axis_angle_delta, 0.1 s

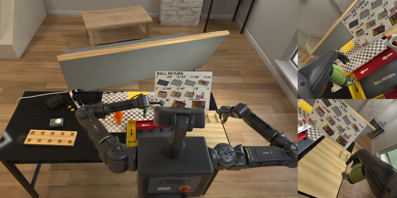R 402 -375 226, -2 0 -100, 100 -1 -2, 15, tips 15 26 124, 15 68 126, 6 43 74, -10 40 66, -22 39 59. L 459 95 239, 1 0 -100, -100 1 -1, 56, tips 15 -11 125, 24 -82 125, 6 -82 126, -10 -40 66, -21 -39 60. Base. Camera -424 151 1247, 70 -6 -71, -4 -100 5

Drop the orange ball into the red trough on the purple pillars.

done
